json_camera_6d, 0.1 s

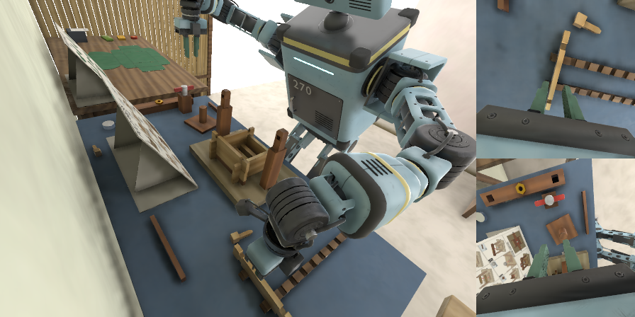R -187 -422 874, -12 76 64, 80 -31 51, 28. L 60 229 452, -11 75 66, 80 -33 51, 26. Base. Camera 567, 11 -75 -65
{"right": {"position": [-0.187, -0.422, 0.874], "rotation": [-0.583, -0.576, 0.572, 0.804, -0.308, 0.509], "gripper": 0.028}, "left": {"position": [0.060, 0.229, 0.452], "rotation": [-0.595, -0.580, 0.557, 0.796, -0.328, 0.508], "gripper": 0.026}, "base": [0.000, 0.000, 0.000]}

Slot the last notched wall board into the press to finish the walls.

{"right": {"position": [-0.187, -0.422, 0.874], "rotation": [-0.583, -0.576, 0.572, 0.804, -0.309, 0.509], "gripper": 0.028}, "left": {"position": [0.055, 0.264, 0.484], "rotation": [-0.596, -0.578, 0.558, 0.795, -0.325, 0.512], "gripper": 0.026}, "base": [0.000, 0.000, 0.000]}
